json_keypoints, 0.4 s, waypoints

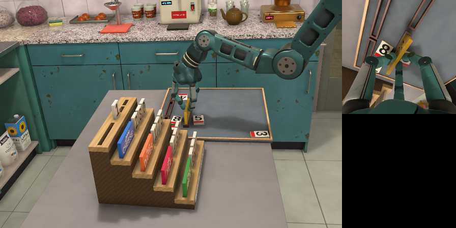R 570 -49 63, 0 0 -100, -98 -20 0, 13, tips 0 -16 153, 13 8 153, -12 7 154. Base. Camera 179 1066 644, 34 -82 -46, -93 -35 -6
{"arm": {"points": [569.5, -48.8, 183.3, 585.9, -45.7, 63.4, 553.3, -52.5, 63.3], "thumb": [0.0, -16.3, 153.5], "index": [13.0, 7.5, 152.7], "middle": [-11.8, 6.8, 153.7]}, "base": [0.0, 0.0, 0.000]}

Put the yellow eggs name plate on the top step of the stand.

{"arm": {"points": [570.6, -48.5, 182.7, 580.5, -46.8, 62.7, 560.9, -50.9, 62.7], "thumb": [0.0, -3.0, 147.1], "index": [0.4, 0.1, 145.2], "middle": [0.9, -0.6, 145.4]}}
